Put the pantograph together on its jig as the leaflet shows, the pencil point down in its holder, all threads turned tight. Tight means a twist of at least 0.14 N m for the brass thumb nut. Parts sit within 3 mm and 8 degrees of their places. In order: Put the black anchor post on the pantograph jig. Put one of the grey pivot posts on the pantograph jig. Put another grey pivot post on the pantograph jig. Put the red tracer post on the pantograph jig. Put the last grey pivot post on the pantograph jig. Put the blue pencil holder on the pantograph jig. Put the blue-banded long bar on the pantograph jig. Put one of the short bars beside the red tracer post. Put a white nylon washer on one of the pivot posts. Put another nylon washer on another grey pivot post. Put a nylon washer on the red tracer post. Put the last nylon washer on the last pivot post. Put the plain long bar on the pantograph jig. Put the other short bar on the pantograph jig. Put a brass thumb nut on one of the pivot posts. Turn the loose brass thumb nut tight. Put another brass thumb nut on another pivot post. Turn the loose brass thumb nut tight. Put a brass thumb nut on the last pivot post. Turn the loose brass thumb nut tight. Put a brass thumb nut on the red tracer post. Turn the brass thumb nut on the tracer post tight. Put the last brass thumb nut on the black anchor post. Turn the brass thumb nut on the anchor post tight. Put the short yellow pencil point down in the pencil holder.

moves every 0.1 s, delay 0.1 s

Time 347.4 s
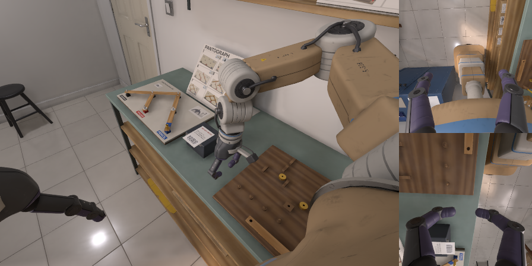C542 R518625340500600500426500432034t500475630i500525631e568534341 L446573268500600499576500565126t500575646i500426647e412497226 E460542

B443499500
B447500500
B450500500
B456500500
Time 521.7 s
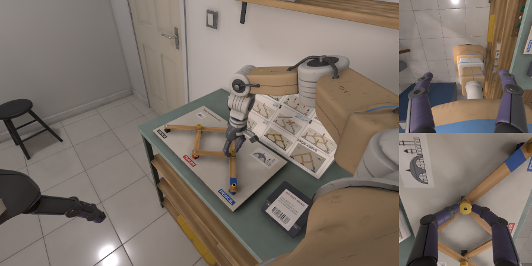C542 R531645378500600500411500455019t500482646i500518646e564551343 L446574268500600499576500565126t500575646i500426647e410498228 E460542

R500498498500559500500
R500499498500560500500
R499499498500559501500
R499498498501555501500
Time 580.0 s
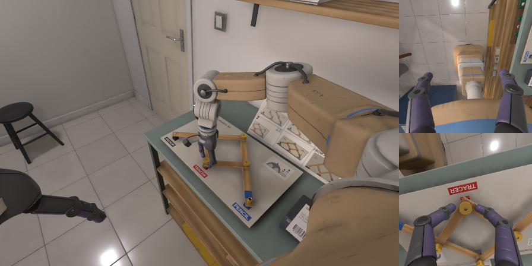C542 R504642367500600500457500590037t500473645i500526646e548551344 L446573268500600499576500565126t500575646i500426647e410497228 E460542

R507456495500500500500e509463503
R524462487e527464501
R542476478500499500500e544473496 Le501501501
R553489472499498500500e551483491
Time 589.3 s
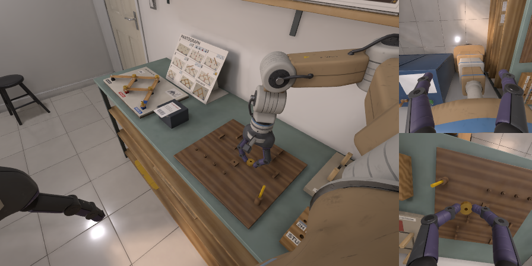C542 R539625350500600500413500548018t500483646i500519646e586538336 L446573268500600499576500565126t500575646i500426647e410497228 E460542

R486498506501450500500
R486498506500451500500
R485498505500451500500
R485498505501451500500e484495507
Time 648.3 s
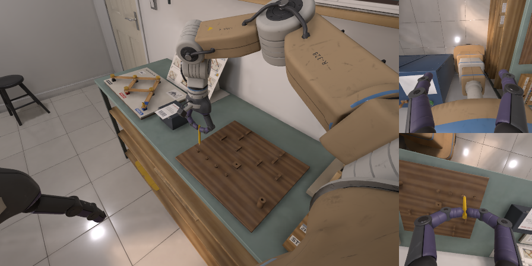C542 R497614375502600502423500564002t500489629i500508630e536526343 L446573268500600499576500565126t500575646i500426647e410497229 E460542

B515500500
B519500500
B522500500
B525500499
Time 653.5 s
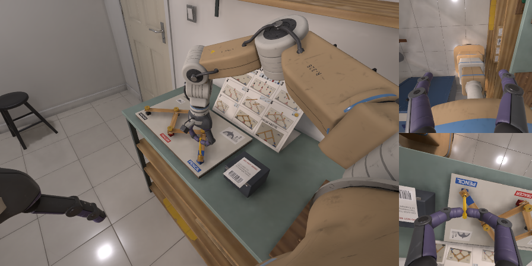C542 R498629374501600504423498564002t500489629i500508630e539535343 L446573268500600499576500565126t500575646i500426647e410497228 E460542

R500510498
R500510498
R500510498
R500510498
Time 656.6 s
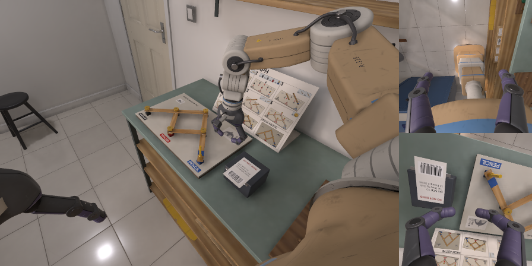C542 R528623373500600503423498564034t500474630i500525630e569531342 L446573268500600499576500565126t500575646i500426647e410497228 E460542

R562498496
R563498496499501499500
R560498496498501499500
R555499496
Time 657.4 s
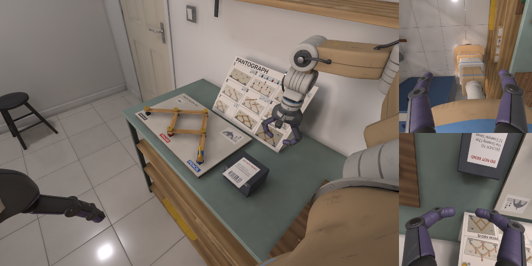C542 R568623371500600500423500564034t500474630i500525630e596538329 L445573268500600499576500565126t500575646i500426647e409498228 E460542

R500498499500500500500
hold
hold
hold
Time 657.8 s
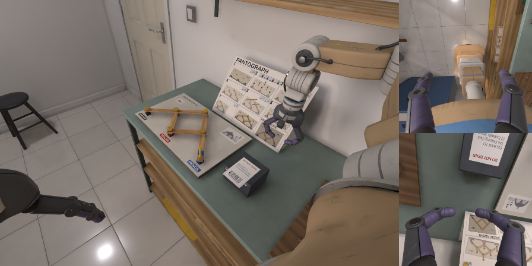C542 R568623372500600500423500564034t500474630i500525630e596538329 L446573268500600499576500565126t500575646i500426647e410497228 E460542

hold
hold
hold
hold
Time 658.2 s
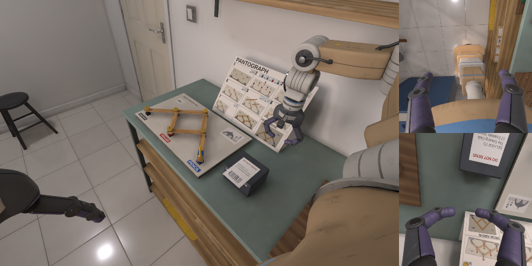C542 R568623372500600500423500564034t500474630i500525630e596538329 L446573268500600499576500565126t500575646i500426647e410497228 E460542

hold
hold
hold
hold
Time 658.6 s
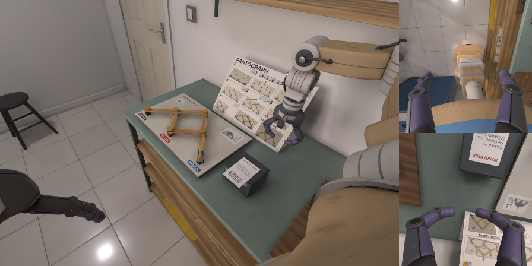C542 R568623372500600500423500564034t500474630i500525630e596538329 L446573268500600499576500565126t500575646i500426647e410497228 E460542

done
